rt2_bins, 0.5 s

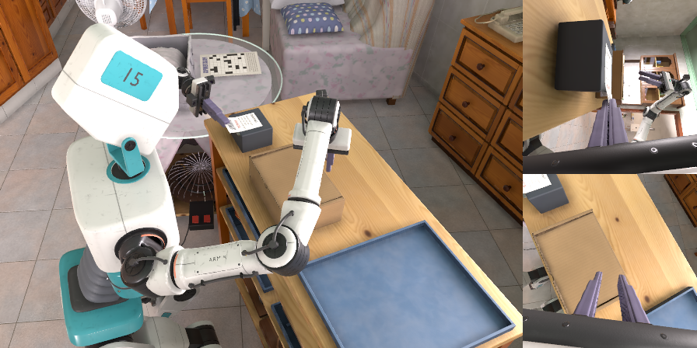R 535 -104 1039, 23 28 -93, 83 -56 3, 30. L 401 287 933, 29 -95 -15, 17 -10 98, 0. Base. Camera 66 -832 1856, 27 65 -71, 92 -38 0

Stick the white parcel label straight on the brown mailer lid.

0 128 128 128 128 128 128 195 122 130 139 128 128 128 255 128 128 128
